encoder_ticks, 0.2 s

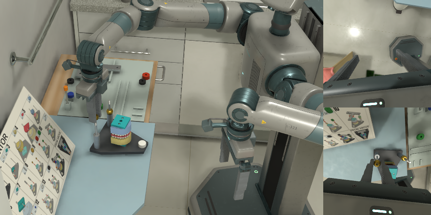R joints 102 -2 -92 56 -79 95 -86, 697 75 164, 0 0 -100, -59 -81 0, 22. L joints 18 114 1 123 120 -93 31, 355 487 254, 0 0 -100, 0 -100 0, 128. Torso joints 606. Base. Camera 757 1380 1319, -16 -74 -65, -98 19 3
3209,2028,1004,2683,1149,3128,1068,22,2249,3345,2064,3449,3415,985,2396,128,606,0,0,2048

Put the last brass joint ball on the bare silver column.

3206,2029,1003,2688,1148,3125,1070,0,2249,3345,2064,3449,3415,985,2396,128,606,0,0,2048
